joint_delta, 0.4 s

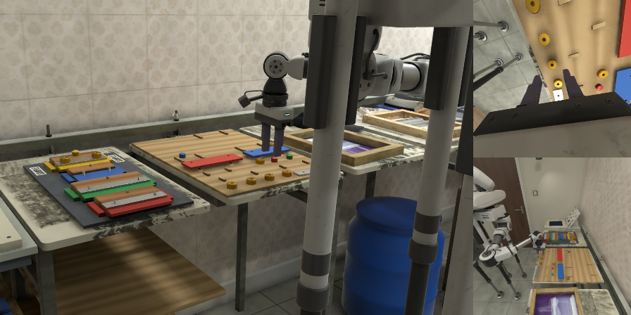R joints 86 83 -93 133 83 -92 -39, 572 -110 93, 1 1 -100, 100 -6 1, 43. Torso joints 667. Base. Camera -467 753 478, 78 -56 -29, -58 -82 3

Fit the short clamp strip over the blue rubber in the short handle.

R609518498426506512330500 T498
